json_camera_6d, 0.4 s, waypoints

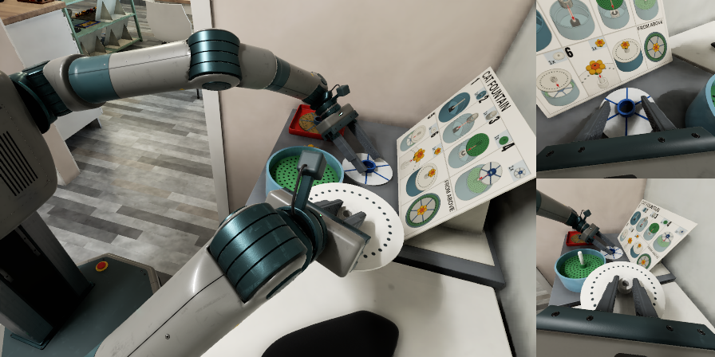R 131 57 495, 54 -4 84, 76 45 -47, 31. L 281 -48 842, 61 79 0, -65 50 -58, 72. Base. Camera 552, 3 -74 -67
{"right": {"position": [0.131, 0.057, 0.495], "rotation": [0.358, -0.894, -0.270, 0.762, 0.447, -0.469], "gripper": 0.031}, "left": {"position": [0.281, -0.048, 0.842], "rotation": [0.455, -0.354, -0.817, -0.650, 0.496, -0.576], "gripper": 0.072}, "base": [0.000, 0.000, 0.000]}

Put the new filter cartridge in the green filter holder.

{"right": {"position": [0.130, 0.057, 0.495], "rotation": [0.357, -0.894, -0.272, 0.762, 0.447, -0.469], "gripper": 0.000}, "left": {"position": [0.283, -0.044, 0.843], "rotation": [0.453, -0.356, -0.817, -0.648, 0.498, -0.576], "gripper": 0.072}, "base": [0.000, 0.000, 0.000]}
